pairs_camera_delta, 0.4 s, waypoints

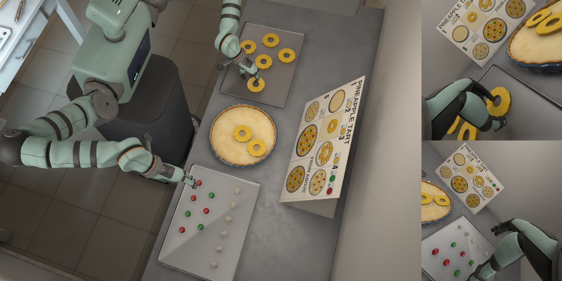R -96 118 1075, 9 39 92, 94 26 -20, 81, tips 13 -10 103, 20 89 104, 5 90 105. L 159 -249 1455, 9 39 92, -92 -32 23, 23, tips 13 -15 104, 13 -64 105, 5 -37 62. Base. Camera 1293, -9 -38 -92

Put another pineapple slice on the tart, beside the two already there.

R: position x=+0 y=+0 z=+0 thumb thumb_x=+0 thumb_y=+0 thumb_z=+0 index index_x=+0 index_y=+0 index_z=+0 middle middle_x=+0 middle_y=+0 middle_z=+0 | L: position x=+3 y=+9 z=+19 grip=-9 thumb thumb_x=+0 thumb_y=-6 thumb_z=+0 index index_x=+0 index_y=+7 index_z=+0 middle middle_x=+0 middle_y=+0 middle_z=+0 | base forward=+0 left=+0 turn_left=+0.0
